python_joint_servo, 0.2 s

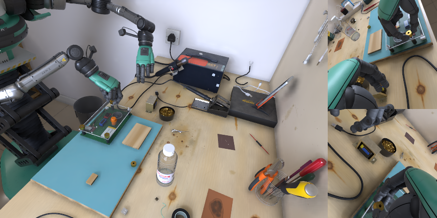R joints 51 5 -57 94 14 -85 43, 511 96 71, 0 -1 -100, 95 31 0, 10, tips 15 33 124, 24 56 125, 6 59 125, -11 42 58, -22 41 53. L joints 81 62 -78 86 109 -59 -49, 555 261 105, 0 0 -100, -43 90 0, 28, tips 15 -25 125, 24 -68 125, 6 -69 126, -10 -40 66, -21 -39 60. Torso joints 218. Base. Camera 926 -399 558, -27 72 -64, 91 41 7
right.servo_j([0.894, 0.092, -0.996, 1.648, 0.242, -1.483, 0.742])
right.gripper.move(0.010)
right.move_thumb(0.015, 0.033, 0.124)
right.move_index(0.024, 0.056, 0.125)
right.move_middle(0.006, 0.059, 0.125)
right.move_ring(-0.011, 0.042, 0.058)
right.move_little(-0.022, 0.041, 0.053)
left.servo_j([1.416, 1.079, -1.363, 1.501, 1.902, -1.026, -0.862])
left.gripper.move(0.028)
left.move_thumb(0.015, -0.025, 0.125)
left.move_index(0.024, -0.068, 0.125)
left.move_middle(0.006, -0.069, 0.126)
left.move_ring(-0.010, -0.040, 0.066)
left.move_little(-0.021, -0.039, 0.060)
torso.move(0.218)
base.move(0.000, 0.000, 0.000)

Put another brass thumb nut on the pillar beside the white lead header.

right.servo_j([0.889, 0.093, -0.999, 1.645, 0.238, -1.475, 0.743])
right.gripper.move(0.000)
right.move_thumb(0.015, 0.039, 0.122)
right.move_index(0.023, 0.053, 0.124)
right.move_middle(0.006, 0.058, 0.124)
right.move_little(-0.021, 0.042, 0.052)
left.move_index(0.023, -0.068, 0.126)
left.move_ring(-0.010, -0.040, 0.067)
